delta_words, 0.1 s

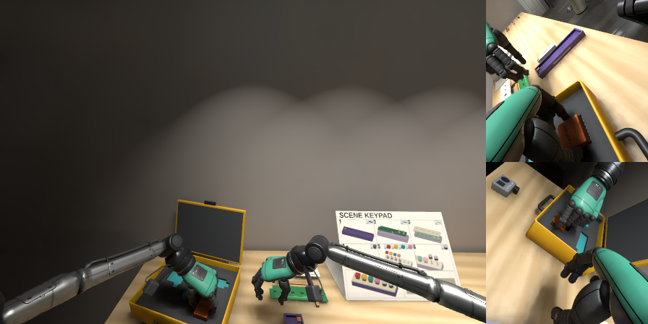R 91 520 355, -1 100 2, -96 -2 26, 44, tips 15 17 124, 24 76 125, 7 76 125, -10 41 66, -21 40 59. L -108 562 347, 1 100 -1, -97 1 22, 28, tips 14 -15 124, 15 -70 125, 6 -45 63, -10 -43 56, -22 -42 51. Base. Camera 1424, 0 28 96, 100 -1 0

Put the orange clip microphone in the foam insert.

R right 39 down 8 near 20 tipnear 1 ccw 3 open 1t500500500i500500500m500500500r500500499l500500500 L down 1 open 2t500500500i500498500m500500500r500500500l500500500
